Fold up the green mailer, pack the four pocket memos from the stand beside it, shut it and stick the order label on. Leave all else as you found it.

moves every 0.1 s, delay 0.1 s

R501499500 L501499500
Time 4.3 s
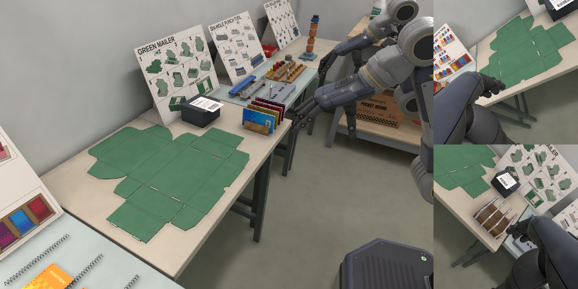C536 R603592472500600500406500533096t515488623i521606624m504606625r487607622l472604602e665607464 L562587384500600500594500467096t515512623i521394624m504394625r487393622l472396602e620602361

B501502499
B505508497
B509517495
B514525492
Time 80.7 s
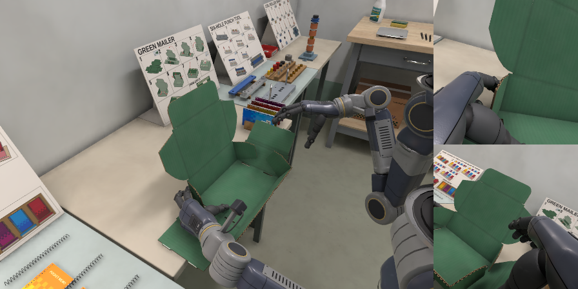C536 R557614423445583487417449523096t515488623i522615620m504606625r487607622l473598605e622652387 L493645385518547586591525467096t523517621i524401626m506394625r490460566l477462560e571652296

R482476488496508486500i499492504l498506497 Li500508502
R478485485496507487500i500495502e460475550 Lt471501495i500507502
R475492484496506489500e473476541 Li500506501
R472498482497506489500e483475540 Lt472501496i500506501
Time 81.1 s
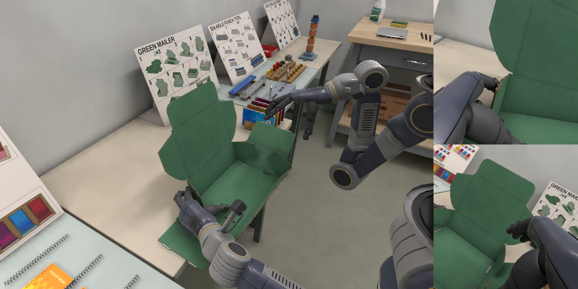C536 R549606417462592487412468536096t515488623i521606624m504606625r487607622l472604602e603644414 L493645385518547586591525468096t524517621i524401626m506394625r490460566l477462560e572652296

R466504477497506488500e482471537 Lt473501496i500505501
R460510473497506488500e478469530 Lt474501496i500502500
R458515471496506488500e476471522 Lt474500497i501500500
R459519472496506489500e477473515 Lt474500497i501498499
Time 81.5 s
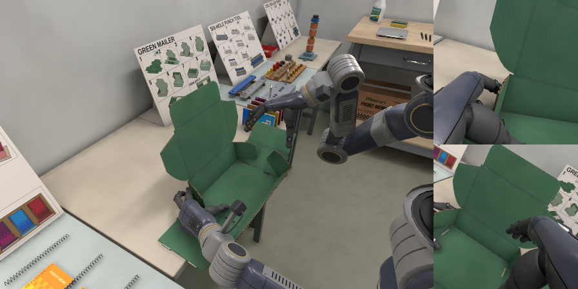C536 R534608406478597486412486545096t515488623i521606624m504606625r487607622l472605602e594632430 L493646385517547587591526468096t525517621i523402627m506394625r490460566l477462560e572652296

R461522474497505491500e477481503 Li501497499
R463523475497504492500e476490491 Lt474500497i501496499
R467523477497503493500 Li501495498
R472524479498502496500 Lt474500497i501495498
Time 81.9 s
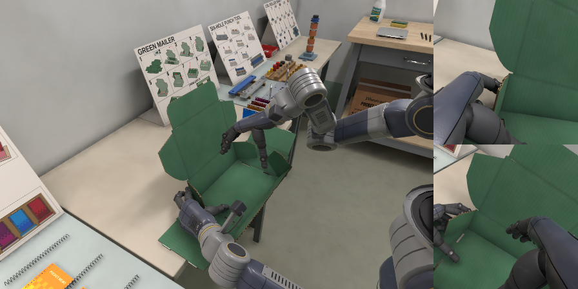C536 R517618395491598483415501552096t515488623i521606624m504606625r487607622l472605602e583623432 L493646385518548586591526467096t526516622i523399626m506394625r490460566l477462560e572652296

R477530481498501498500
R481537482 Li501496499l499500501
R484543485
R489542490e514517492 Li501496499
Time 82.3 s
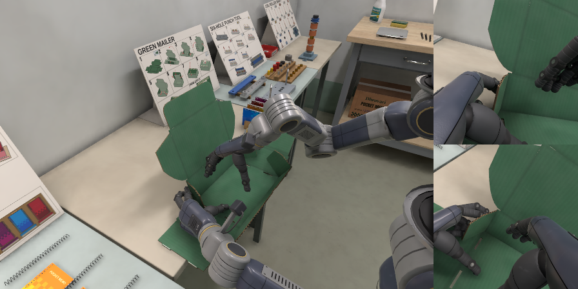C536 R507632388494598482416505554096t515488623i521606624m504606625r487607622l472605602e580625426 L493646385518548586591526467096t526516622i523396625m506394625r490460566l477462560e571652296

R495533495e514513496 Li501497499
R499524499e513512496 Lt473501496
R500518501e512513493 Ll499500500
R500513501 Li501501500
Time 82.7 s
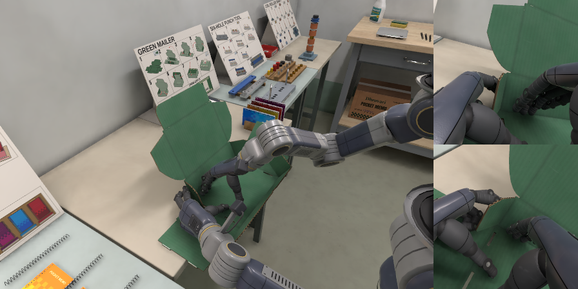C536 R505645386494598482416505553096t515488623i521606624m504606625r487607622l472605602e585631423 L493646385518548586591526467096t526516622i523391623m506394625r490459566l477462560e572652296

R501509500
Lt474501497i502502501
Lt473500496i502503501
Rm499502501 Lt474500497
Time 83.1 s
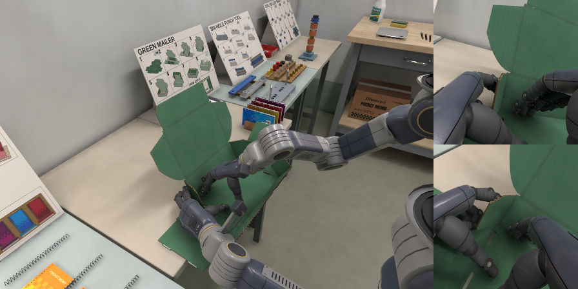C536 R505646386492598483416502554096t515488623i521606624m505605624r487607622l472605602e587633421 L493646385518548586591526466096t526515622i524391623m506394625r490459566l477461560e571652296

Lt475500497i501504501
Rm498502502 Ll499501500
Lt476500497i501505502
Rm498503502 Li501506502
Lt477500497i501507502
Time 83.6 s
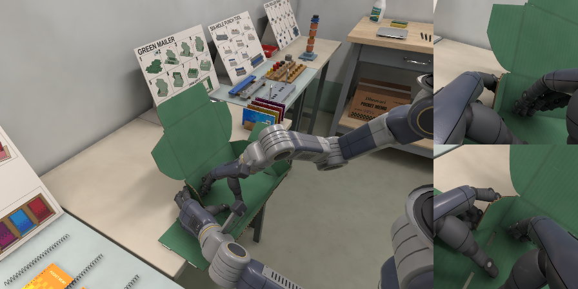C536 R505646386491598483416501553096t515488623i521606624m504605625r487607622l472605602e587634421 L493646385518548586591526466096t526515622i524393623m506394625r490459566l477462560e571652296

Lt479500498i501508502
Lt480500498i501509503
Rm499504500 Lt481500498i501511503
Lt482500498i500511503
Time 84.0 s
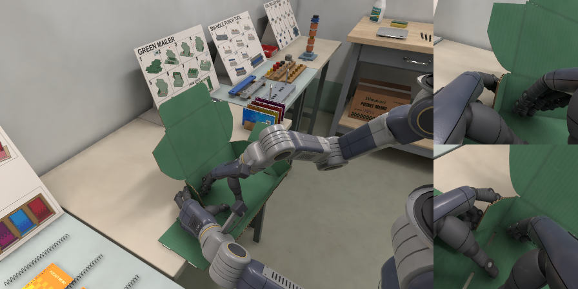C536 R505646386491598484415501553096t515488623i521606624m504605626r487607622l472605602e587634421 L493646385518548586591527467096t527516622i524395624m506394625r490459566l477462560e572652296

Lt482500499
Lt483499499i500511503
Rm499505499 Lt484499499i500512503
Lt486500499l499500499
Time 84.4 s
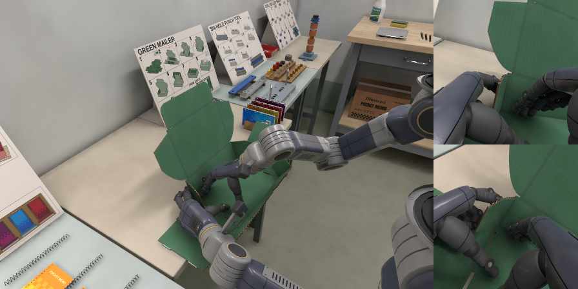C536 R505646386491598484416501553096t515488623i521606624m504605626r487607622l472605602e587634421 L493646385517548586590527467096t528516621i524397625m506394625r490459566l478462560e572652296

Lt486500499
Rm499505500 Lt486500499
hold
hold
Rm499505501
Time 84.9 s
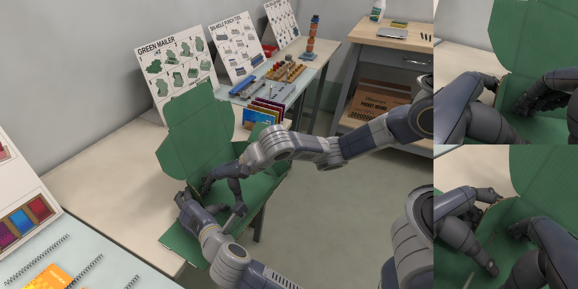C536 R505646386491598483415501553096t515488623i521606624m504606625r487607622l472605602e587634421 L493646385517548586590528467096t529516621i523399625m506394625r490460566l478461559e572652296

Ll499500500
hold
Rm499506500
hold
hold
Ll499501501
R500508501
hold
Rm499507500
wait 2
Ll498500500
hold
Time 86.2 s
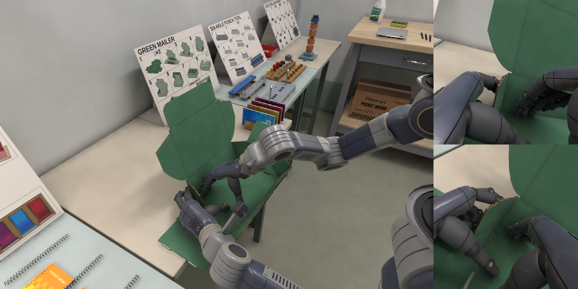C536 R505646385491598484416501554096t515488623i521606624m504606625r487607622l472605602e587634421 L493646385517548586590528467096t528516621i523399626m506394625r490460566l478461560e572652296

Rm499507499
Ll499500500
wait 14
Rm499507500
hold
hold
hold
hold
hold
hold
L504507504497507496500
L501501501493512491500
L497495499493513490500t488501499
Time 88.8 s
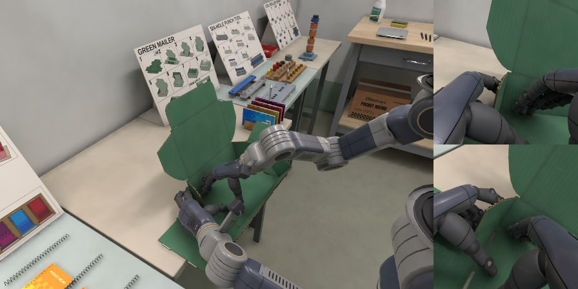C536 R505646385491598484416501553096t515488623i521606624m504606625r487607622l472605602e587634421 L493646385524550583589522461096t523515621i523399626m506394625r490460566l478462560e570652296

Rm499508499 L496491498493513489500t492500499
L498491499493514489500t499498502
L501492501493514491500t504498503l501500500
L503492502493513491500t503498502
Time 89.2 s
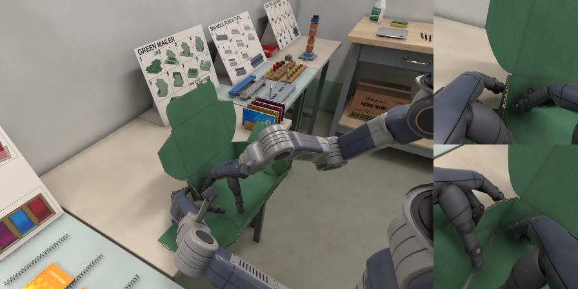C536 R505646386491598484416501554096t515488623i521606624m504606625r487607622l472605602e587634421 L492643384547553571583502444096t514514622i522404627m506394625r490460566l477462560e555651301

L504493502493513491500t500499501i502504501l502499500
L503493502493514491500
L503493502494513491500i503504501
L504495502497509495500
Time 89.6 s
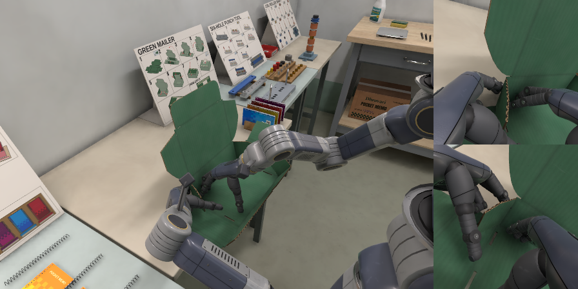C536 R505646386491598484416501554096t515488623i521606624m502608625r487607622l472605602e587634421 L492640383565552556571485431096t515513623i521401626m506394625r490460566l479461560e540646305

Rm502505499 L505497502499505499500i504505501
Rm503505500
Rm503504500
Li504508502
